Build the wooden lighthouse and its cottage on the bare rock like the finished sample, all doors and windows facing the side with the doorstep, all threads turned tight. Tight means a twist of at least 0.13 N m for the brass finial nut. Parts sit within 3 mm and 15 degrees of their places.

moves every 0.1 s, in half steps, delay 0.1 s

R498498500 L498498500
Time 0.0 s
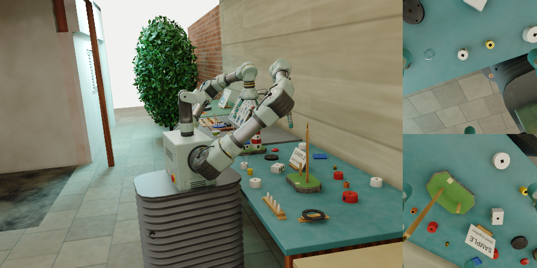C514 R588585620500600500469500595142t500418647i571541647m429541647e571552558 L562588686500600500531500405142t500582647i571459647m429459647e509553726

R498496498 L498494500
R498488500e501492504 L498488498e504492499
R496476497e502480502 L498476498e504480499
R496464499e504466503 L496464497e504466501
R496454497e504456503 L496454497e504456501
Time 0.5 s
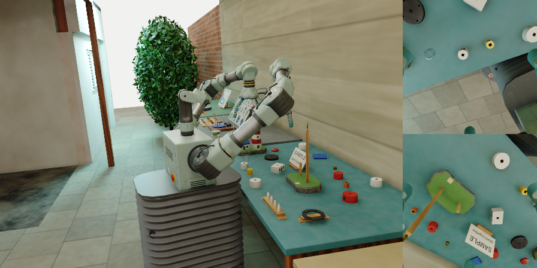C514 R588582620500600500469500595142t500418647i571541647m429541647e570549558 L562584686500600500531500405142t500582647i571459647m429459647e509550725

R498444500e501448504 L496444499e502448498
R498434498e497442508 L498434500e503442492
R498434500e495442507 L498434500e501442492
R498440500e497446506 L498440498e503446494
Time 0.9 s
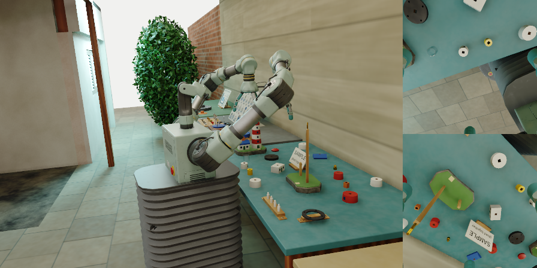C514 R588571620500600500469500595142t500418647i571541647m429541647e570539558 L562574687500600500531500405142t500582647i571459647m429459647e509540725

R498446500e501450504 L498446498e504450497
R498450498e504454503 L498450498e506452499
R498448498e504452503 L498448500e504452499
R498448498e502450502 L498448500e504452499
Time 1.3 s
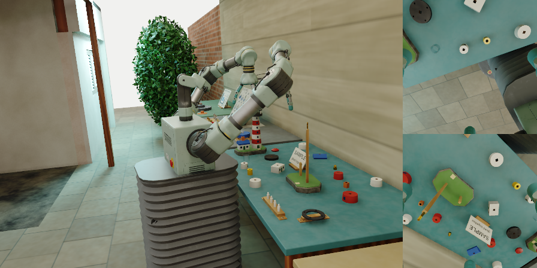C514 R588563621500600500469500595142t500418647i571541647m429541647e570530558 L562566686500600500531500405142t500582647i571459647m429459647e509531725

R496448499e502450502 L498448500e504452499
R496446499e501450504 L498446498e504450499
R496448499e504452503 L496448497e504452501
R498448498e504452503 L498448498e504450499
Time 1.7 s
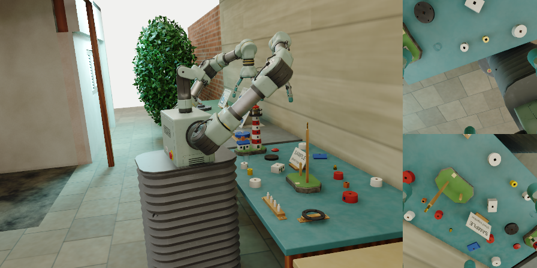C514 R588553621500600500469500595142t500418647i571541647m429541647e569521558 L562556686500600500531500405142t500582647i571459647m429459647e509522725

R498448498e504452503 L498448500e504450499
R498446498e501450504 L498446500e504450499
R498446500e501450504 L496446497e504450499
R496446499e501450504 L496446497e504450499
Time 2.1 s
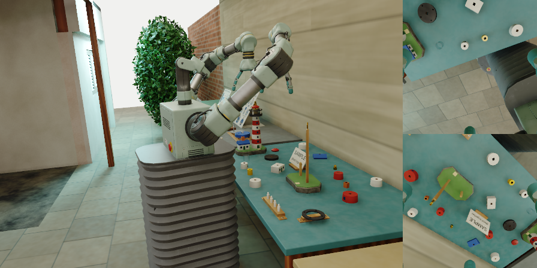C514 R588545620500600500469500595142t500418647i571541647m429541647e570512558 L562548687500600500531500405142t500582647i571459647m429459647e509513725

R496448499e504452503 L496448497e506452499
R496448497e504450503 L498446500e504450499
R498446498e501450504 L498446500e504450499
R498446498e501450504 L498448500e504450499
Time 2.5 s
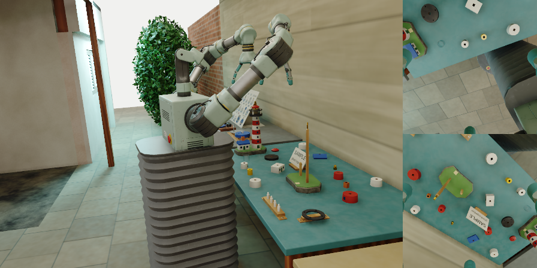C514 R588535620500600500469500595142t500418647i571541647m429541647e570503558 L562538687500600500531500405142t500582647i571459647m429459647e509504725

R498450500e504454503 L496452497e506454501
R496460499e510460501 L496460497e507458505
R496472499e510470499 L498470498e507470505
R498484498e508484501 L498482498
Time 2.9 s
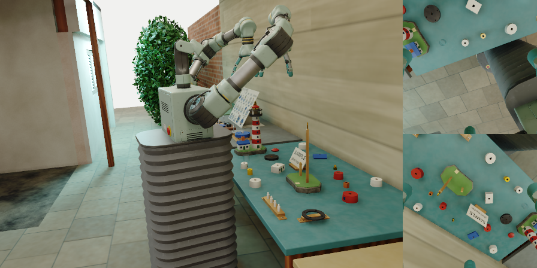C514 R588528621500600500469500595142t500418647i571541647m429541647e570495558 L562531686500600500531500405142t500582647i571459647m429459647e509496725

hold
R498496498
hold
hold
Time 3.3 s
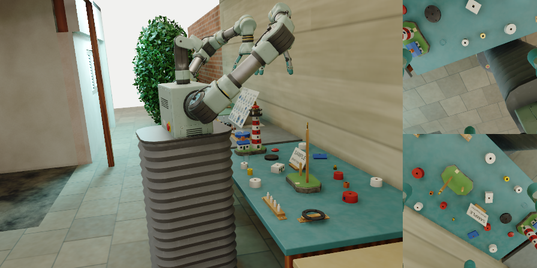C514 R588527620500600500469500595142t500418647i571541647m429541647e571495558 L562530686500600500531500405142t500582647i571459647m429459647e509495726

hold
Lt500497500i497502500m503502500
Lt500495501i495503501m505503501
Lt500475507i494503501m506503501
Lt500471507i493504501m507504501
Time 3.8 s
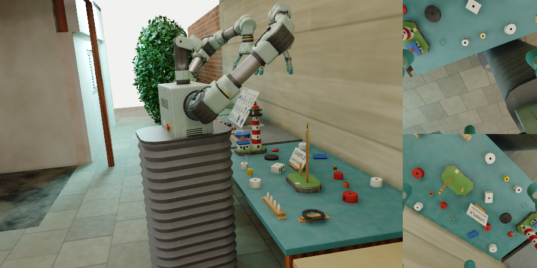C514 R588527620500600500469500595142t500418647i571541647m429541647e571495558 L562530686500600500531500405139t500578647i567461647m433461647e509495726

Lt500471505i493504501m507504501
Lt500466498i494504500m506504500
Lt500465495i494504500m506504500
Lt500466490i494503499m506503499
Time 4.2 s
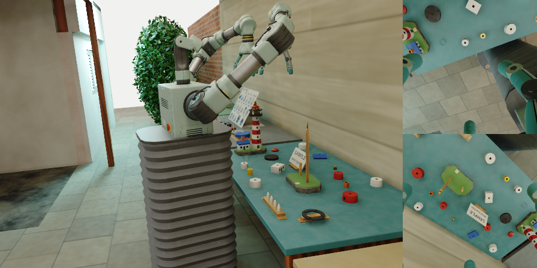C514 R588527621500600500469500595142t500418647i571541647m429541647e571495558 L562530686500600500531500405099t500536653i559466648m441466648e509495726

Lt500468484i494503499m506503499
Lt500470480i494503499m506503499
Lt500473477
Lt500479480
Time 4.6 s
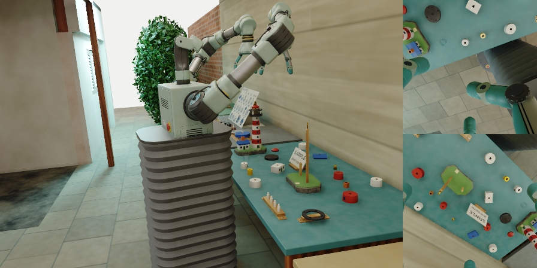C514 R588527620500600500469500595142t500418647i571541647m429541647e571495558 L562530686500600500531500405067t500495633i552470647m448470647e509495726

Lt500483483i499501500m501501500
Lt500489489
Lt500495490
L496496497t500499494
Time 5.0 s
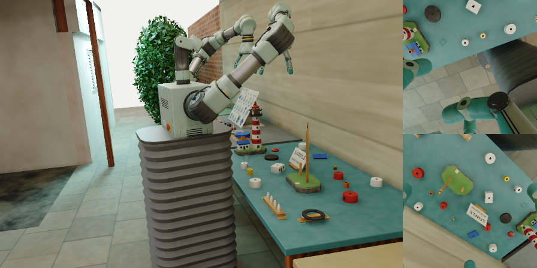C514 R588527620500600500469500595142t500418647i571541647m429541647e571495558 L562530686500600500531500405080t500473612i551471647m449471647e509495726

L494496497
Lt500501497
Lt500501496
Lt500500496
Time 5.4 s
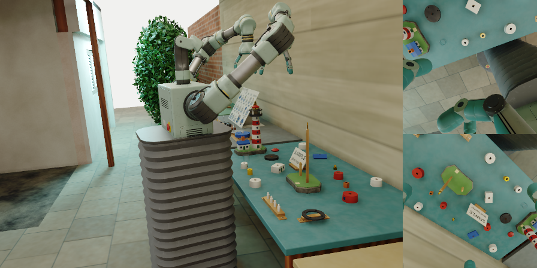C514 R588527620500600500469500595142t500418647i571541647m429541647e571495558 L562530686500600500531500405079t500474606i551471647m449471647e509495726

Lt500500497
L498496500
R504506486500494500500
R515522462500486500500 Lt500500501
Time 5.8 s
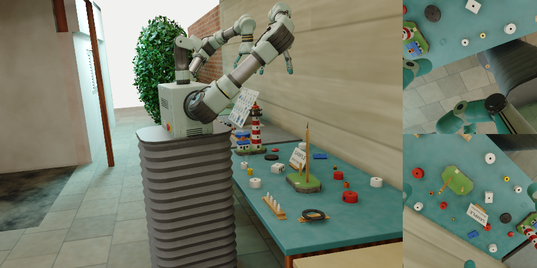C514 R588527620500600500468500595142t500418647i571541647m429541647e571495557 L562530686500600500531500405079t500474603i551471647m449471647e509495726

R527538433500474500500
R538550412500466500500
R544556401500462500500 Lt500500502
R546560397500460500500
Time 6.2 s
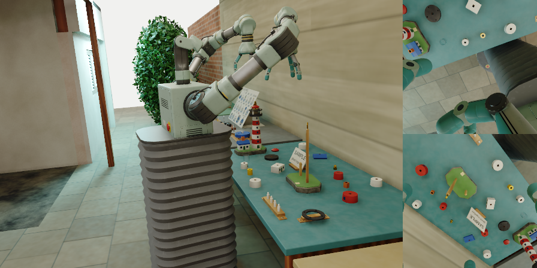C514 R594535607500600500452500588142t500418647i571541647m429541647e573500545 L562530686500600500531500405079t500474605i551471647m449471647e509495726

R544560397500460500500
R544560399500460498500 L496498499t500500498
R543560401500460498500 L504502497502490500500t500500497
R545560401500460498500 L519508492504472501500
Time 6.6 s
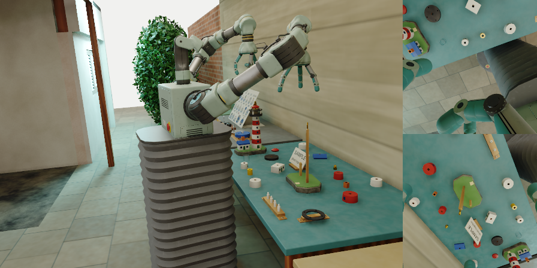C514 R603546589500600500432500573142t500418647i571541647m429541647e572508529 L562530686500600500532500405079t500474604i551471647m449471647e509495725

R546560399500460500500 L532522488506452503500
R546560399498460500500 L538536487508436503500
R546560399498460500500 L538552487507430505500
R543560403498460500500 L534560490507426505500
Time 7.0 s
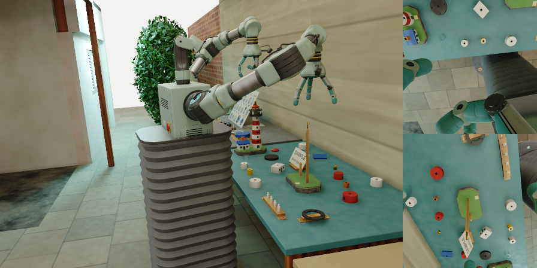C514 R612558572500600500416500554142t500418647i571541647m429541647e569516518 L569535684497600504562505422079t500474603i551471647m449471647e516497722

R540554411500464498500 L529566492507426507500t500500501
R532544426500468498500 L525570495507426507500
R521528448500478498500 L521574495505428509500
R510514473498488500500 L519576496503428508500t500500502
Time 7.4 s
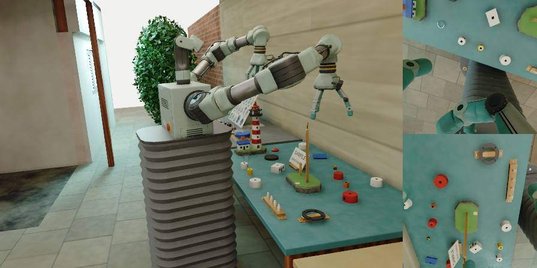C514 R619567557500600501407500536142t500418647i571541647m429541647e567522511 L574549682489599505591512461079t500474604i551471647m449471647e524505721

L519578496503428508500
L518578498501428508500e543572508
L516578498501430508500t500500498e539578509
L514578498499430508500t500500497
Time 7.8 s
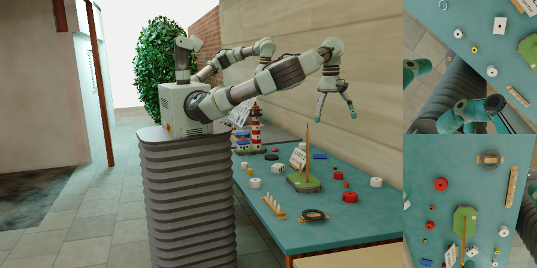C514 R619567556500600500406500535142t500418647i571541647m429541647e567522511 L578562682483599500599517498079t500474605i551471647m449471647e531517723

L514578498499428510500
L514578498497428510500
L512578498497428510500
L512578498497428508500
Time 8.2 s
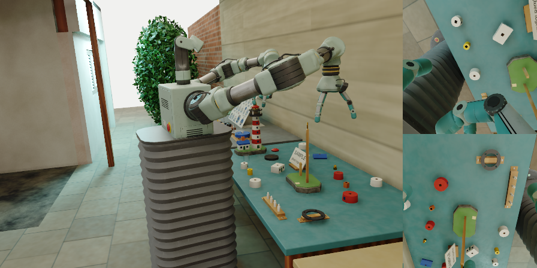C514 R619567556500600500406500535142t500418647i571541647m429541647e567522511 L581576681479597491589523539079t500474603i551471647m449471647e535531726

L510578499495428507500t500500501
L510578499493428507500
L508580499493428507500
L508580499493428505500t500500502
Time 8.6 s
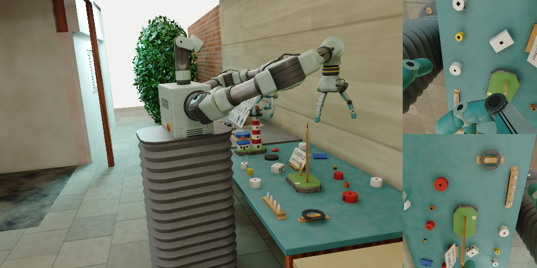C514 R619567556500600500406500535142t500418647i571541647m429541647e567522511 L583590680481596479563528572079t500474604i551471647m449471647e535546730

L508580499491428505500
L508578499490428503500t500500502
L506578501490428503500e474604517
L506580501490428501500t500500498
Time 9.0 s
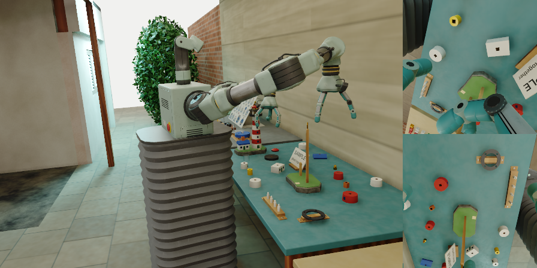C514 R619567556500600500406500535142t500418647i571541647m429541647e567522511 L586606679492594466521534591079t500474606i551471647m449471647e531563734

L506580501490428501500t500500497
L506580499490428501500
L504580499490428499500
L504580499490428497500
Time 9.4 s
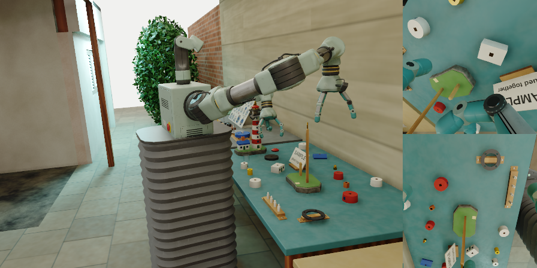C514 R619567556500600500406500535142t500418647i571541647m429541647e567522511 L587619679506592461486539591079t500474603i551471647m449471647e524580736

L504580499490428497500
L504578497490428497500t500500501
L504580497491430495500
L504584497491432493500t500500501
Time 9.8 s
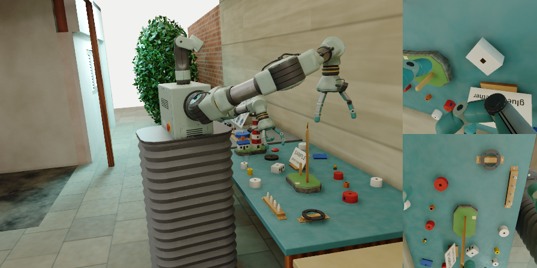C514 R619567556500600500406500535142t500418647i571541647m429541647e567522511 L589635678527589464447545572079t500474604i551471647m449471647e515596735

L503586496493444493500t500500502
L500586498497460496500
L500568498498478498500t500500502
L500540500
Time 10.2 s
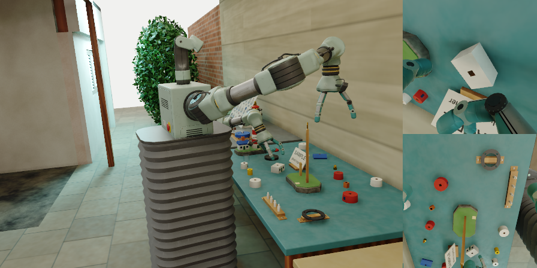C514 R619567556500600500406500535142t500418647i571541647m429541647e567522511 L590649678537588469433548556079t500474606i551471647m449471647e508608731

Lt500500498
Lt500500497
hold
hold
hold
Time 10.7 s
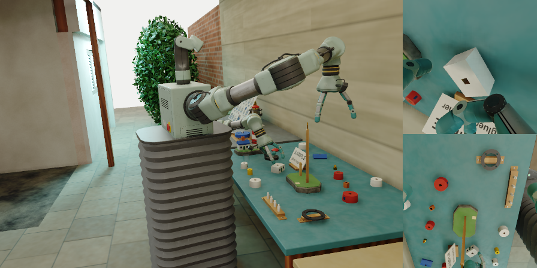C514 R619567556500600500406500535142t500418647i571541647m429541647e567522511 L590650678537588469433548556079t500474603i551471647m449471647e507609730

hold
R494494501 L497496504
Lt500500501
hold
Lt500500502
hold
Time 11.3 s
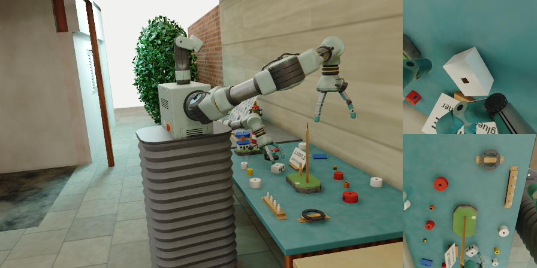C514 R619567556500600500406500535142t500418647i571541647m429541647e567522511 L590650678537588469433548556079t500474605i551471647m449471647e507609730

Lt500500502
L498500500t500500501
L498516502t500500498
L496536503t500501497
L495548505
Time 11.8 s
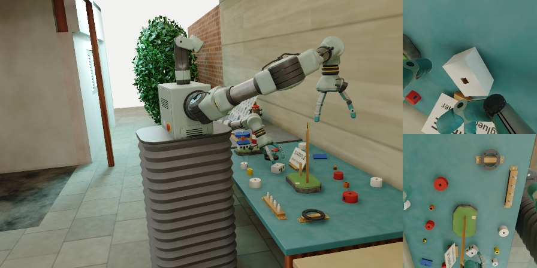C514 R619567556500600500406500535142t500418647i571541647m429541647e567522511 L590653679537588469433548556079t500474604i551471647m449471647e507610730

L496548503
L498532502
L498516500
hold
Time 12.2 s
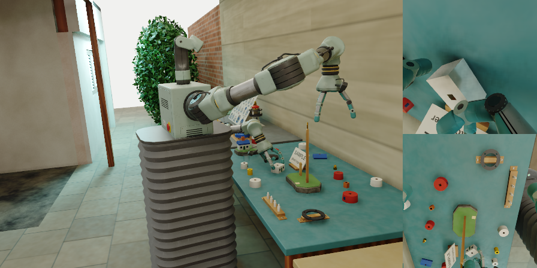C514 R619567556500600500406500535142t500418647i571541647m429541647e567522511 L590659679537588469433548556079t500475603i551471647m449471647e505613728

Lt500499501
hold
Li495503500m505503500
Lt500500502i483510500m517510500
Lt500500502
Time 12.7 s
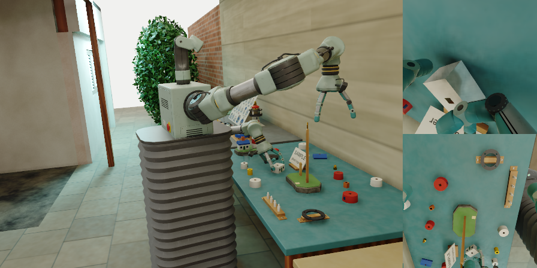C514 R619567556500600500406500535142t500418647i571541647m429541647e567522511 L590660679537588469433548556065t500474605i542476647m459476647e505613728

Lt500500501i485508500m515508500
Lt500500497i486508499m514508499
Li484507499m516507499
Li485505498m515505498
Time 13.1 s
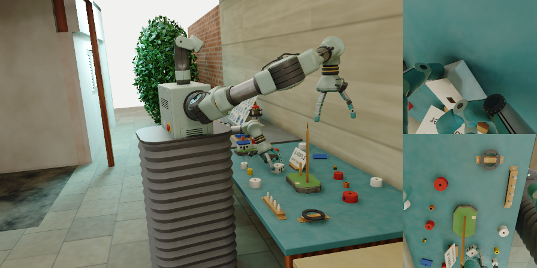C514 R619567556500600500406500535142t500418647i571541647m429541647e567522511 L590659679537587469433549556059t500474603i539481648m461481648e505613728

hold
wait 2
L496474503
L496442503
L498398502500502500500
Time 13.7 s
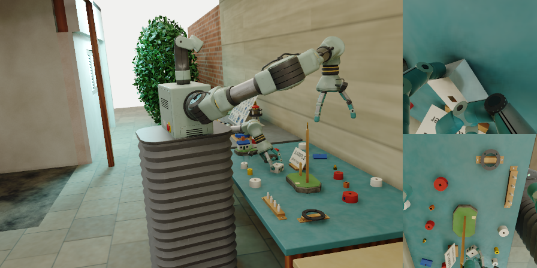C514 R619567556500600500406500535142t500418647i571541647m429541647e567522511 L590654679537587469433548556058t500474603i539482648m462482648e506612729

L498372502500504500500
R496496501 L498356502500510500500
L498352500500514500500
L498352500500518500500
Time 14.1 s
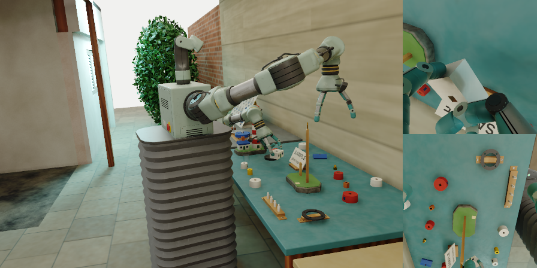C514 R619567557500600500406500535142t500418647i571541647m429541647e567522511 L590633679536587468436548559058t500474603i539482648m462482648e512600734

L498352502500520500500
L498352502500522500500
L498352502500522500500
L498352502498522500500
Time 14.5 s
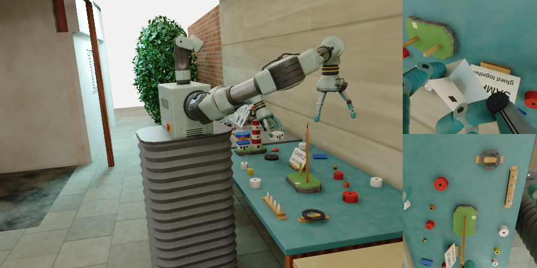C514 R619567557500600500406500535142t500418647i571541647m429541647e567522511 L590607679532588464444548567058t500474603i539482648m462482648e519585738

L496352499498522500500
L496352499500522500500
L498356500500522500500
L498364502500520500500
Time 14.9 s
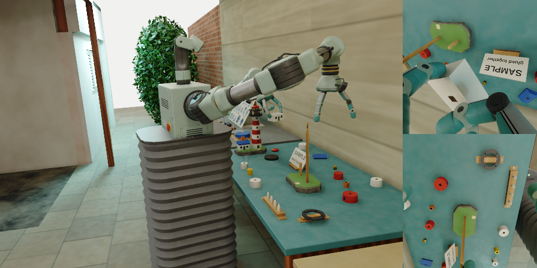C514 R619567557500600500406500535142t500418647i571541647m429541647e567522511 L590582679527588460453548574058t500474603i539482648m462482648e526567738

L498380502500518500500
L496420501
L496460499
hold
